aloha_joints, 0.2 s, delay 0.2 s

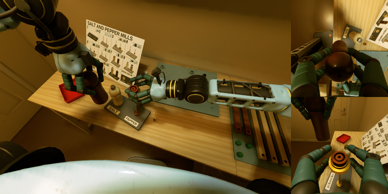R joints 81 45 -98 126 75 -10 90, 376 92 252, 12 94 -31, 99 -13 0, 36, tips 19 -26 131, 19 26 131, -19 31 132, -19 -31 132. L joints 127 67 -100 133 -63 97 59, 327 209 321, 0 -3 -100, 99 -13 1, 35, tips 19 26 131, 19 -26 131, -19 -26 131, -19 27 131. Torso joints 782. Base. Camera 123 10 608, 53 7 -84, 13 -99 0
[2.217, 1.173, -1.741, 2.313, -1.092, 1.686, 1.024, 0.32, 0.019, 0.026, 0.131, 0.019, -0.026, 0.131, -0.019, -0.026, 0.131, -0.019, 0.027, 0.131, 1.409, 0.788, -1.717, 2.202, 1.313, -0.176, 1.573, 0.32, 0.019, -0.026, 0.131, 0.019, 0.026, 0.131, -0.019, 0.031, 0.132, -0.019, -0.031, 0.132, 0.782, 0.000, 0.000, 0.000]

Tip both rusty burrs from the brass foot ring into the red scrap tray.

[2.218, 1.173, -1.740, 2.313, -1.092, 1.687, 1.024, 0.18, 0.018, 0.017, 0.129, 0.020, -0.009, 0.126, -0.018, -0.007, 0.125, -0.018, 0.007, 0.125, 1.425, 0.792, -1.708, 2.212, 1.329, -0.186, 1.578, 0.32, 0.019, -0.025, 0.130, 0.019, 0.026, 0.131, -0.019, -0.003, 0.118, -0.019, 0.004, 0.118, 0.782, 0.000, 0.000, 0.000]
